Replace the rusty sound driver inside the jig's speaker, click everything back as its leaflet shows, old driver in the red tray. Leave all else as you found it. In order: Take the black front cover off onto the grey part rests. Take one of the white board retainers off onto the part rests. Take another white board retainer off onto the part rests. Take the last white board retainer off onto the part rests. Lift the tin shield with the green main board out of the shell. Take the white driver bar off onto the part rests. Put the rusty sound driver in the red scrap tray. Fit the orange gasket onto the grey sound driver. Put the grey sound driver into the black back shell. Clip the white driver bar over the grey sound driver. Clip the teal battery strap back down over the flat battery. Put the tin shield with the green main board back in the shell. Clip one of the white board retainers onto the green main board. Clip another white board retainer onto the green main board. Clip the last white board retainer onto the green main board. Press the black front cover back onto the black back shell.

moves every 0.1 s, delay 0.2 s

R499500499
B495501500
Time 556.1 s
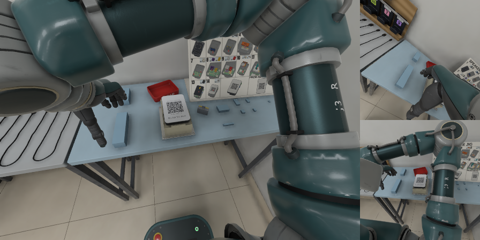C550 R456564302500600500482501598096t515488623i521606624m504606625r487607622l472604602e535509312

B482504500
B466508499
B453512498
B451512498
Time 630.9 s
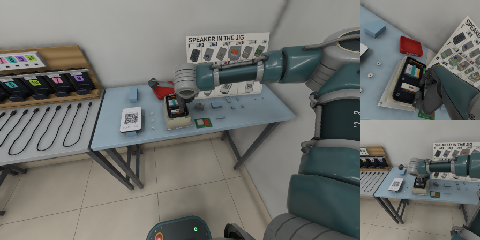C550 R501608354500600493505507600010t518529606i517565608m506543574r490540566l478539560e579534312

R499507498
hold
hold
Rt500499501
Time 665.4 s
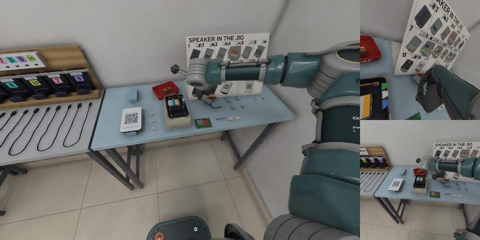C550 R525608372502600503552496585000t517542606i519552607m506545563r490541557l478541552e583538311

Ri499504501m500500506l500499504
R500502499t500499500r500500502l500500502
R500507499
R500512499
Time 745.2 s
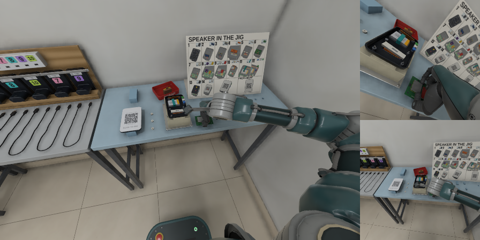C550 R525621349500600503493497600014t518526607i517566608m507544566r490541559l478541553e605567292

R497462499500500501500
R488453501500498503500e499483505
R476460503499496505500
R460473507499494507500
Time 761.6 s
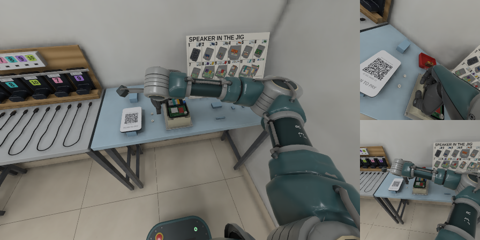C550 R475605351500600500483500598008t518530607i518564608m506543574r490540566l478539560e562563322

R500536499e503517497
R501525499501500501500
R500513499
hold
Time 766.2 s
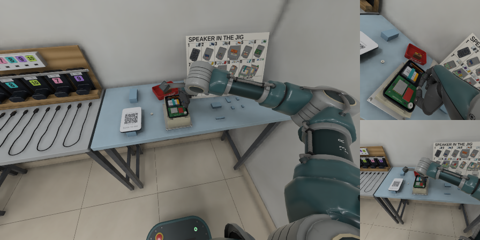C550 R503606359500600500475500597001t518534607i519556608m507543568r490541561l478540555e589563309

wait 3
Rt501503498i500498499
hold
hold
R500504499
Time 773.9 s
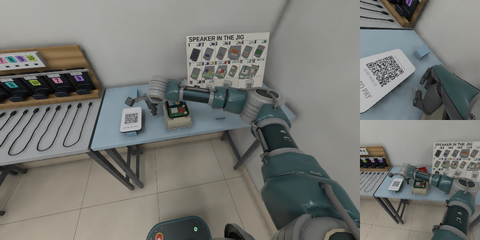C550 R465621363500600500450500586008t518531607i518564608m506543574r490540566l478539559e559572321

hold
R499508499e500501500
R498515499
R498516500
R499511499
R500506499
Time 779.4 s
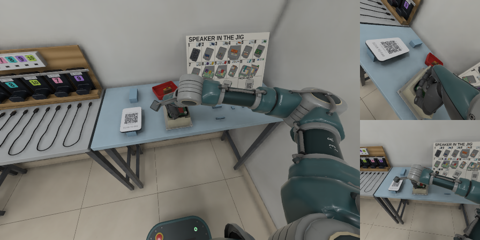C550 R490609346500600500450500586001t518535606i518556608m506545564r490543557l478542552e585565311

Rt500496500i499506500m500500502r500499501l500499501
Rt500498500m500499506l501497503
Rr500498506l500499504
Rm500500506r500499504l501498504
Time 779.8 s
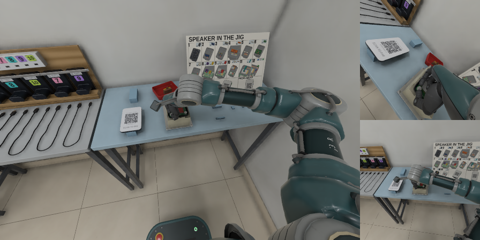C550 R490609346500600500450500586006t517531606i518561608m506544564r490543556l478542551e585565311

R500496499m500500506r500498507l501499505
R500494499l500500503
Rm500500502r500499505l500500503
R500498498m500500501r500500502
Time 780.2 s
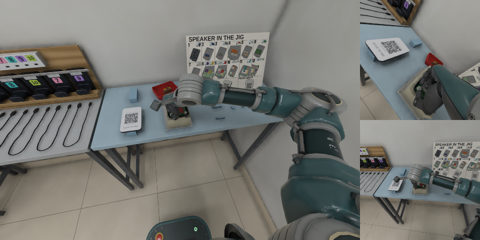C550 R491609346500600500450500586007t517531606i518563608m506544572r490540563l479539557e585565311

Rm500500501
Rt500505500i501494500l501500501
R499500499
hold
Ri501494499
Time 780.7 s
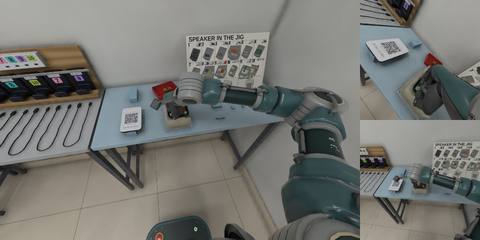C550 R491608346500600500450500586006t517532606i518562608m507543574r490540566l478539559e585564311

Ri500495499
Rt500501500i500495500
Rt500502500i500497500
Rt500503500
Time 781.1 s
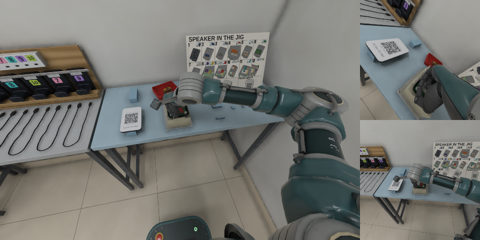C550 R491608346500600500450500586000t517536606i519554608m507543574r490540566l479539559e585565311

R499501499t500504500
R499503499t500504500i500499500
R499506499t500504500
R499508499t501502498i501497498m500500499r500500499l500500499
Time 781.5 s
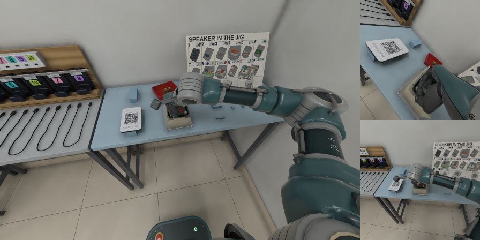C550 R491608346500600500450500586000t517539606i519552608m507543574r490540566l479539559e585565311

R499512498t501510494i502489494m500500497r500501498l500500498
R500517499t503518487i504482487r500500497l500500497
R500518498t504522485i505480485m500500497r500500497
Rm500500497r500500497l501500498
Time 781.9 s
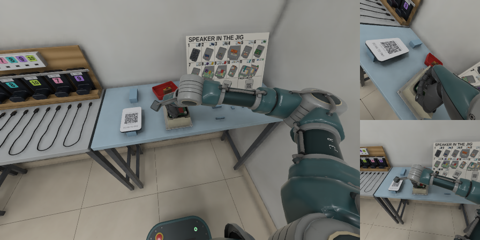C550 R490609347499600501450499586000t517540605i520551606m507543573r490540565l479539558e585566311

R500514498i504480486m500500497r500500497l501501498
R500509498m500500497r500500497l501501498
R500504498m500500497r500500497l500500498
R500498498m500500497l500500498
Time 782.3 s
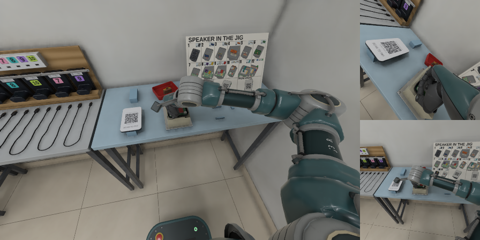C550 R490610347499600502450498586000t517541604i520551606m507544569r491540561l479540555e585566312

R500493498t504519487i504483487m500500499
R500489498t502508494i501494494m500500502r500500502l500500502
R500485498t501495499i499508499m500498504r500500504l500499506
R500484498t500490501i498513501m500499507
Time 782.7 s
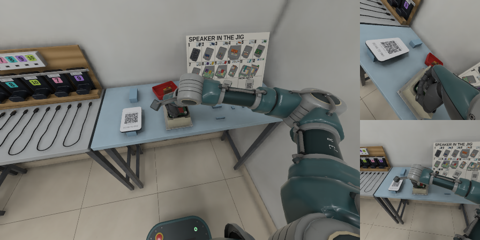C550 R491609346500600500450500586000t517541606i520550607m507544566r491540559l479540553e585565311

R499487498m499500506e502492500
Rr499500502l500500502e501494500
hold
Rm500501501r500500502
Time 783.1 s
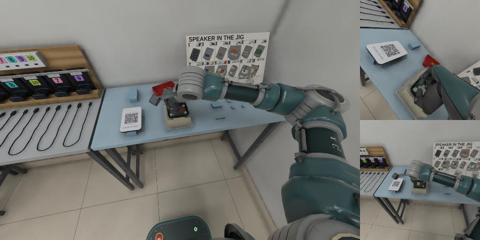C550 R491603346500600500450500586003t517533606i519561607m507542572r491540562l479539559e585563311

Rr500500502
hold
hold
R492496499500495500500
R485494500500489500500t500497500i499503500
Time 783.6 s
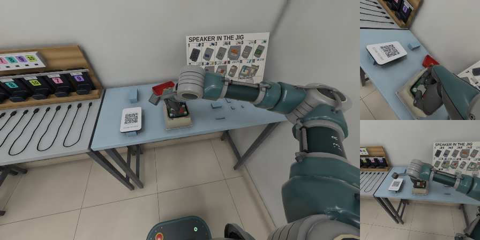C550 R491603346500600500450500586007t517531607i518563608m506544574r490540565l478539560e585562311

R478494500500484500500t500492500i499508500
R475498499500481500500t499487501i498513499
R473499499500480500500t498486505i497516506
R473500499500480500500t497484512i498517514
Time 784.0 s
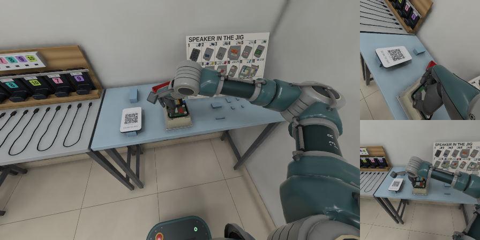C550 R485601346500600500437500577015t517526607i517568608m506544574r490540565l478539560e583562313

R473499500500480500500t499484515i499517516
R473499499501479501500t501481512i500516510
R473499499501479501500t502481506i501516503
R474500499500480500500t502486501i501512499e481501508
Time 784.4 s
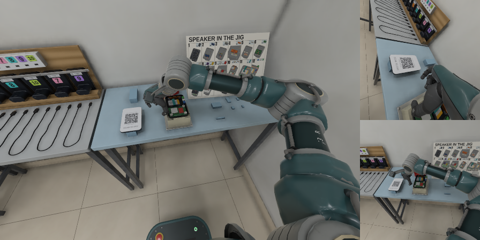C550 R474601346500600500418501557046t515506621i515591623m506544574r490540565l478539560e576562317

R473500500500480500500t499492499e476500509
R473500500500480500500t499496499
R473499499500480500500i500501500
R474499499500480500500t499499500
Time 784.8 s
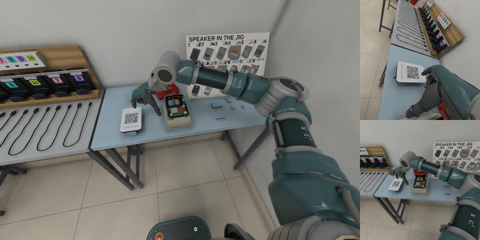C550 R464601346500600500405500531070t516489623i516605623m506544574r490540565l478539560e567563320

R473499499501480500500
R474500499501480500500
R476501499500480500500
R480502499500481501500
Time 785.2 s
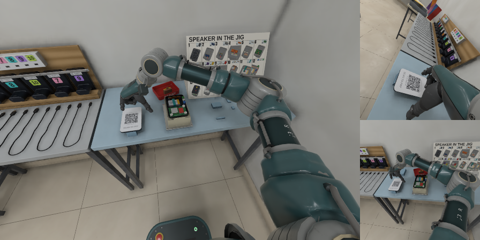C550 R453601347500600500400500504072t515488623i516606624m506544574r490540565l478539560e556564323

R485509499500487501500
R490514499
R495512499
R498505499
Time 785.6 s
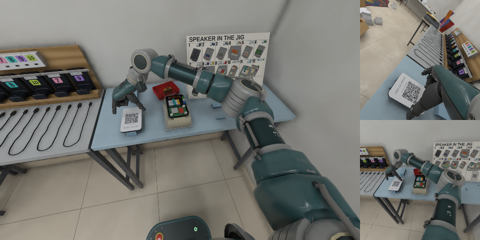C550 R446603347499600499402499482072t515488623i516606624m506544574r490540565l478539560e545567324

hold
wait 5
Ri501500500m500500505
Ri504500500m499506524
Ri507500500m499530544
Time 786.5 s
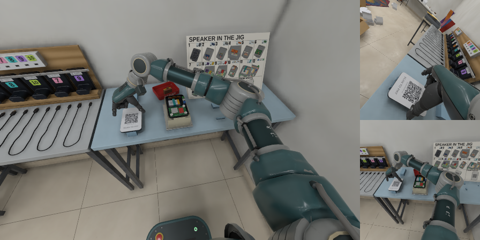C550 R446606347499600500402499482072t515488623i516606624m506544575r490540565l478539560e544568324

Ri507500500m500553543
Rm501551526
Rm502536507
Rm501517500
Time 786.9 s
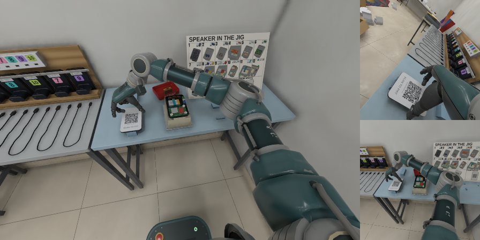C550 R446606347499600500402499482090t515488623i523605624m505581623r490540565l478539560e544568324

hold
R499503499m500503500
R500513499501501499500e500502500
R500522499
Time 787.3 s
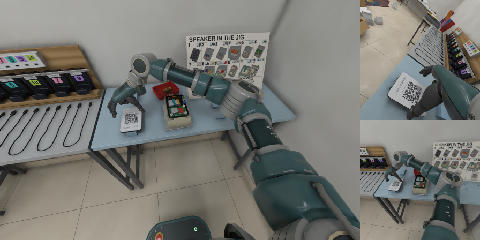C550 R446606347499600500402499482096t515488623i524605624m506606625r490540565l478539560e544568324

R500524499
R500520499
R500514499
R499509499
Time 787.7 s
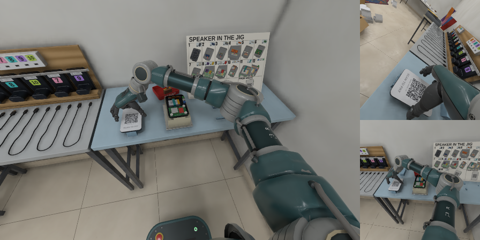C550 R446613347500600500401500483096t515488623i524605624m506607625r490540565l478539560e544570324

hold
hold
Ri500499501m500499500
Rt500504501i500490501m500495500
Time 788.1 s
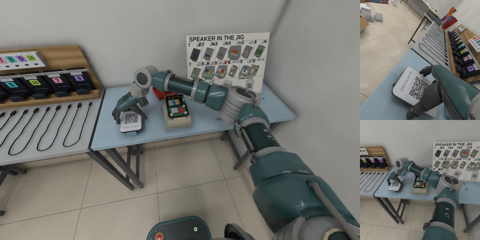C550 R446617347500600500401500483096t515488623i524605624m506607625r490540565l478539560e544573323

R500500499i500490501
Rt500504501i500493500m500495500
Rt500507500i500495500m500495500
Ri500493500m500495500
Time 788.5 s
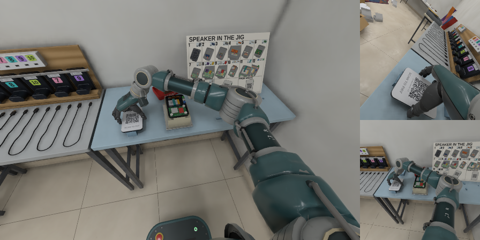C550 R446617347500600500401500483093t515491624i524596625m506602625r490540565l478539560e544573323

Rt500501500i500498500m500495500
Rm500495500
Rm500495500
Rt500503501i500497501m500499500
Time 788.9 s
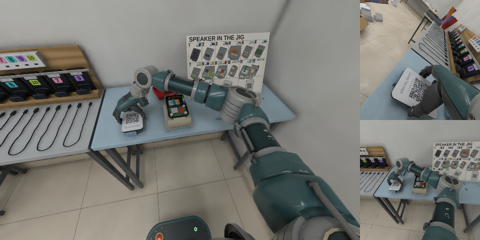C550 R446617347500600500401500483088t515493623i524595625m506596625r490540565l478539560e545573323

Rt500512502i500494501m500497500l500500499
Rt501520502i499491501m500494500r500500497l501500497
Rt501524502i499488501m500491500
Rm500490500r500500497
Rr500500497l501500497
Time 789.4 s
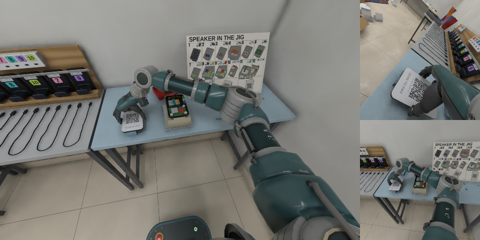C550 R446617347500600500401500483085t515494624i524594625m506595625r490540564l479539558e545573323

hold
Rt500521502r500500497
Rr500501497l500500498
R499498499
R499493499
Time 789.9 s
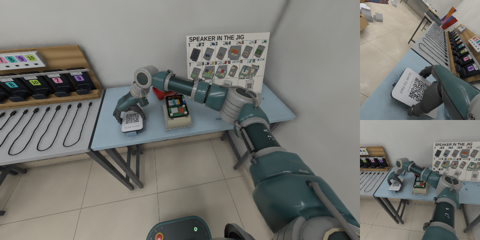C550 R446617347500600500401500483085t515495624i524594625m506595625r490540560l479539554e545573323

R499484499r500501498l500501498
R499473498
R503465499
R517466503r499501499l500501499e512482502
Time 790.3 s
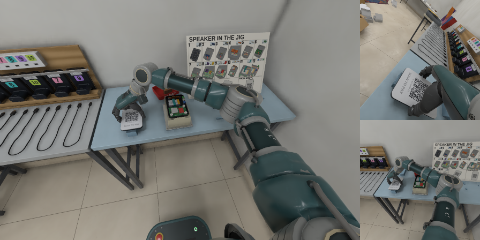C550 R446613347500600500401500483085t514495624i524594625m506595625r490541557l479540552e544572323

R533473507e525485500
R547485511
R553493512500499500500r500502499l500501500
R556498514
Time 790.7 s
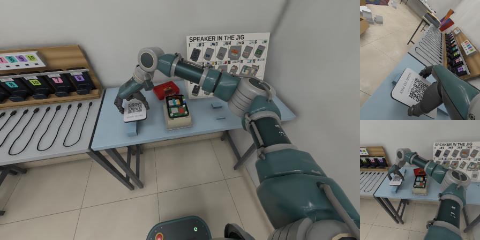C550 R455601349500600501401500483085t514495624i524594625m506595625r490542556l478541551e550565324

R556498513
R555499513e536500488
R554499513499499499500e533499487
R549499512e528497488
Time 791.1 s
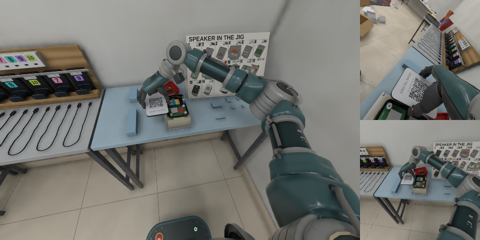C550 R477600354500600501402500482085t514495624i524594625m506595625r490543556l478542551e566566320

R539500509
R524505505
R510509502
R503508500
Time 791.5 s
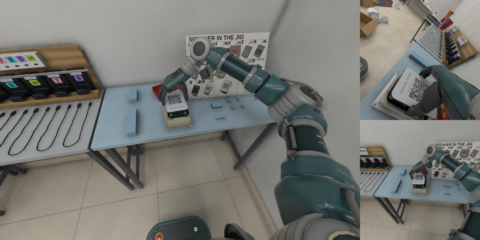C550 R495600359500600500402500481085t514495624i524594625m506595625r490543556l478542551e577566315

hold
hold
hold
R499499499501500500500
hold
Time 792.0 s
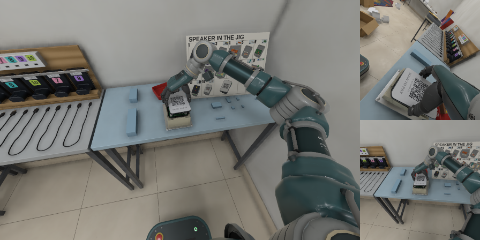C550 R497603360500600500402500481085t514495624i524594625m506595625r490543556l478542551e579567314

hold
R498501499
R496505498500501501500
R494510498501502501500
R495511499
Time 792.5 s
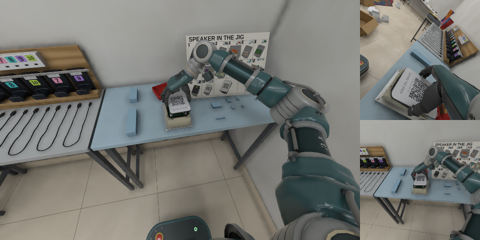C550 R496603360500600500402500481085t514495624i524594625m506595625r490543556l478542551e579567314

R497508499501501500500
R498504499
hold
hold
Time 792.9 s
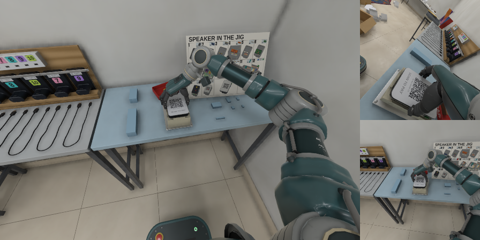C550 R495606360499600501401499483085t514494624i524594625m506595625r490543556l478542551e579569314

Rt501511501i500494500m500495500
Rt500501500i500500501m500500501
Rt500499500i500501500m500501500
Rt500499500i500502500m500502500
Rt500499501i500502500m500502500
Rt500498500i500503500m500503500
Rt500495499i500508499m500509500r500498504l501498502
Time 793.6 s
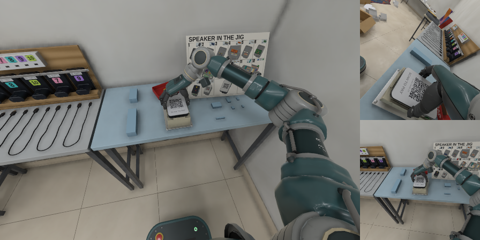C550 R495607360499600501401499484090t515492623i524596625m507597625r490543556l478542551e579569314

Ri500508499m500509500l500499503
Rt501498499r500498507l501498506
Rr500500504l500500504
R500498499r500500504l500500502
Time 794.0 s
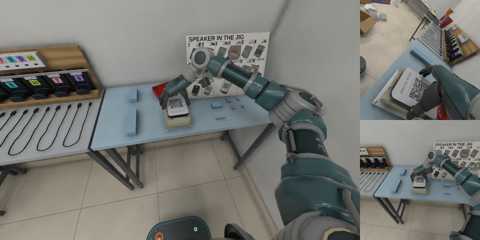C550 R495607360499600501401499484096t514487623i524605625m507605626r490541559l478540553e579569314

R500494499r500500502l500500502
R500490500r500500502
R501486503r500500502
R502485504l501500501
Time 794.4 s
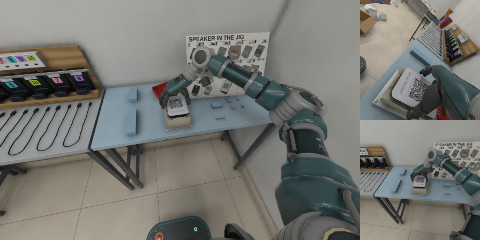C550 R495606360499600501401499484096t515488623i524605624m507606626r490541564l478540557e579569314

R501485502r500499501
R500489500r500499501
Rl500499501
R499499499
